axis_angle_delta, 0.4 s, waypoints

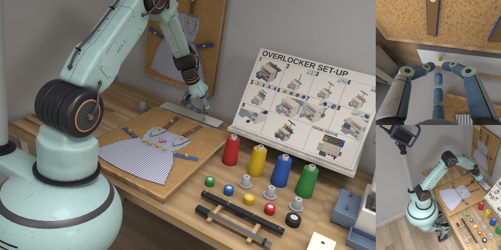R 602 -59 54, 38 -23 -90, 51 86 0, 18, tips 0 -17 147, 15 8 146, -14 9 147. Base. Camera -525 -574 668, 78 40 -49, 50 -86 9

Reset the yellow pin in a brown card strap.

position: 0.4 -0.1 -0.4; rotation: 0.48 0.18 -0.86 28.7; gripper: 1.8; thumb: 0.0 0.0 0.0; index: 0.0 0.0 0.0; middle: 0.0 0.0 0.0
base: 0.0 0.0 0.0
